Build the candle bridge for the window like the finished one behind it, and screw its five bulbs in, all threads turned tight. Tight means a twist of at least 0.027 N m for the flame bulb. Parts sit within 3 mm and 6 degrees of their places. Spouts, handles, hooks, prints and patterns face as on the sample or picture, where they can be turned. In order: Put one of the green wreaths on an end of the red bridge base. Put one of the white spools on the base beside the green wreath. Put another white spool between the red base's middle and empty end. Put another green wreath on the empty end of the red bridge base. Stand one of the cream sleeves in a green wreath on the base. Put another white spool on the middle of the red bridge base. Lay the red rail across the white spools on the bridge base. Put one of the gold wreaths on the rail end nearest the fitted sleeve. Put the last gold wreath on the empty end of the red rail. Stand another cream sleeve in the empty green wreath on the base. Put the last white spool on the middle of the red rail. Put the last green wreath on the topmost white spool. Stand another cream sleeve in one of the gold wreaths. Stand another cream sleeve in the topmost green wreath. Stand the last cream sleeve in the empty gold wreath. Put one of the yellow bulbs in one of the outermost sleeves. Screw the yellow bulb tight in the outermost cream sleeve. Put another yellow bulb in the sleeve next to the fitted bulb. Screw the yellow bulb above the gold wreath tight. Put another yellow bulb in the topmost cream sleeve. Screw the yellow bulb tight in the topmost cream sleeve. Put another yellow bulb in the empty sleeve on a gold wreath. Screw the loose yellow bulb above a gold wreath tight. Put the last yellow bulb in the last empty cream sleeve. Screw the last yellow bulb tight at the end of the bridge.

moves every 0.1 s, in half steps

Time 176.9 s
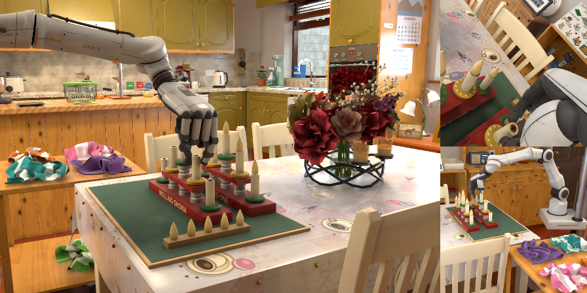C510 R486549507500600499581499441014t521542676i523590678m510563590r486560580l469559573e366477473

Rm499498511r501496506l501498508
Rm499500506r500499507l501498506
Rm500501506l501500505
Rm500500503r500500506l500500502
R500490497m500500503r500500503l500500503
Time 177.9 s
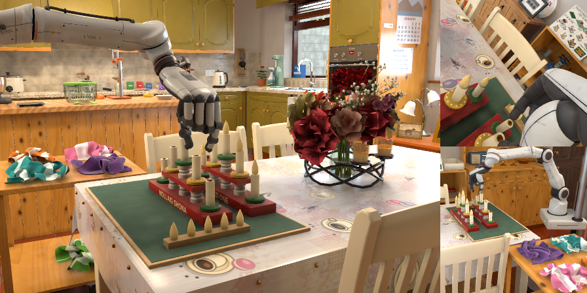C510 R489539504500600499579499439024t521535676i522598678m509562605r486557593l469556584e367477473

R540494444500508500500
R550514429501510498500
R553530422501510498500
R552540423501508498500
R547550430501508498500
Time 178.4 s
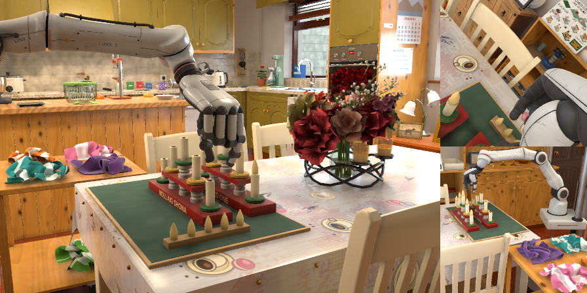C510 R502546485500600500574500433024t521535676i522598678m509562605r486557593l469556584e376482469

R544556433501508498500
R541560440501508498500
R536560449500508497500
R524548465500506497500
R511536481498504499500
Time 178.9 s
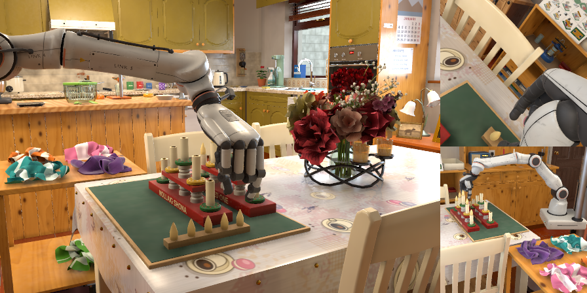C510 R512561472499600500570501428024t521535676i522598678m509562605r486557593l469556584e385489466

R504520493
R498508499
hold
hold
hold
R498506499
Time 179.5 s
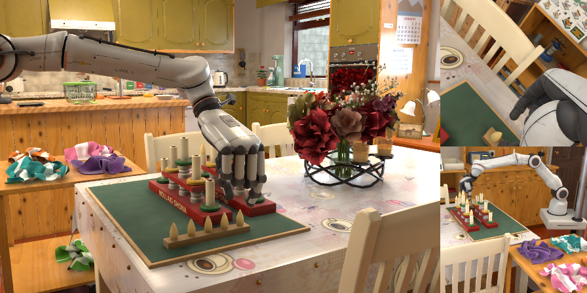C510 R512563471500600500569500428024t521535676i522598678m509562605r486557593l469556584e386489466

R497516500
R497532500501500498500
R498540499
R498538499
R498532499
